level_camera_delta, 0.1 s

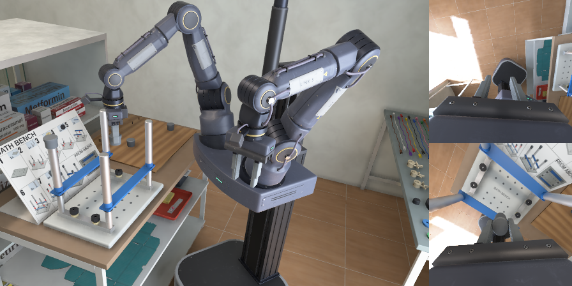R -303 591 1088, 0 100 1, -34 -1 94, 33. L 115 480 721, 0 100 0, -83 0 55, 42. Base. Camera 1618, 4 47 88, 100 -8 0

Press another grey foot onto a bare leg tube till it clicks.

R501474450499484500497 L500500500 B500500500
